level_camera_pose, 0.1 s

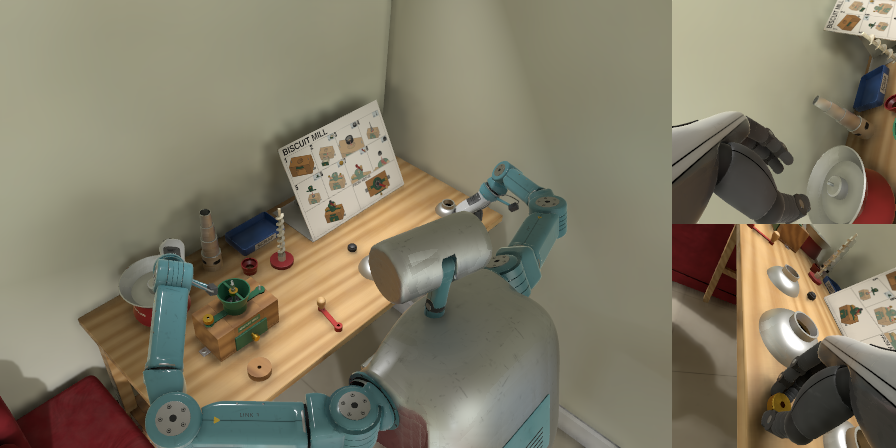R 417 1275 1442, 1 100 0, -99 1 -11, 18, tips 15 29 124, 21 61 125, 4 64 125. L -359 1017 1005, -32 90 31, 12 36 -93, 37, tips 15 -21 124, 21 -73 125, 4 -73 125. Base. Camera 1290, 1 66 76, 100 -2 0
R604819611501600500401501489018t500500500i500500500m500500500 L410754501468590531512536407037t500500500i500500500m500500500 B500500500

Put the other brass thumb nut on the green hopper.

R604816611501600500401501489003t500507498i499494498m500497499 L410754501468590531512536407038
